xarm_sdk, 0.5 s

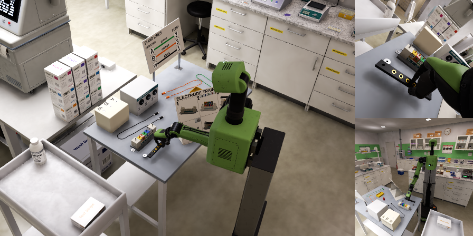R 500 -299 926, 2 -9 -100, 97 -24 4, 7, tips 15 32 124, 16 63 125, 7 45 63, -10 43 56. Base. Camera -136 1118 2586, 26 -68 -68, -92 -38 3
arm.set_servo_cartesian([499.7, -299.0, 925.5, 177.5, 4.7, 76.1])
arm.set_gripper_position(66)
arm.move_thumb(15.2, 31.6, 123.8)
arm.move_index(16.0, 63.2, 125.1)
arm.move_middle(6.8, 44.8, 62.7)
arm.move_ring(-10.0, 42.6, 55.8)
base.move(0.0, 0.0, 0.0)

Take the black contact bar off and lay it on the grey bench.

arm.set_servo_cartesian([495.6, -296.0, 892.9, 178.2, 4.4, 76.7])
arm.set_gripper_position(0)
arm.move_thumb(16.2, 44.8, 119.1)
arm.move_index(17.9, 49.2, 120.5)
arm.move_ring(-10.0, 42.6, 55.7)
